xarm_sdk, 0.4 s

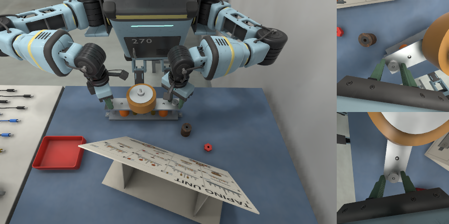R 421 -190 101, 0 -1 -100, 95 33 0, 42. L 441 76 101, 0 0 -100, -69 -72 0, 42. Base. Camera 837 -8 652, -53 8 -84, 9 100 4
right.set_servo_cartesian([420.5, -189.9, 101.5, -179.8, 0.3, 109.0])
right.set_gripper_position(324)
left.set_servo_cartesian([441.3, 75.6, 100.7, 179.9, -0.2, -43.9])
left.set_gripper_position(324)
base.move(0.0, 0.0, 0.0)

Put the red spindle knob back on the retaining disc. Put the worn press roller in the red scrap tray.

right.set_servo_cartesian([422.3, -188.4, 117.0, -179.8, 0.5, 109.3])
right.set_gripper_position(541)
left.set_servo_cartesian([443.4, 75.6, 115.2, 179.9, -0.1, -43.1])
left.set_gripper_position(448)
base.move(0.0, 0.1, 0.0)
